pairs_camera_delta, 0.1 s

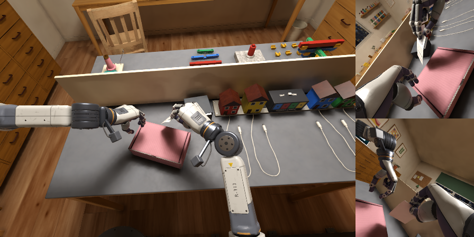R -8 -9 608, -47 -5 88, -52 -80 -32, 0, tips 15 42 123, 24 52 125, 7 52 125, -10 42 56, -22 41 51. L -167 36 663, 6 52 85, -68 65 -35, 30, tips 15 -24 124, 24 -70 125, 6 -69 125, -10 -40 66, -22 -39 60. Base. Camera 696, -5 -55 -83

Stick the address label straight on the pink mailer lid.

R: position x=-38 y=+22 z=-10 rotation rx=-1.3 ry=-6.8 rz=-10.4 thumb thumb_x=+1 thumb_y=+14 thumb_z=-5 index index_x=-2 index_y=-8 index_z=-3 middle middle_x=-1 middle_y=-7 middle_z=-4 ring ring_x=+0 ring_y=+0 ring_z=+0 little little_x=+1 little_y=+0 little_z=+0 | L: position x=+0 y=+0 z=+0 grip=+1 thumb thumb_x=+0 thumb_y=+0 thumb_z=+0 index index_x=+0 index_y=+0 index_z=+0 middle middle_x=+0 middle_y=+0 middle_z=+0 ring ring_x=+0 ring_y=+0 ring_z=+0 little little_x=+0 little_y=+0 little_z=+0
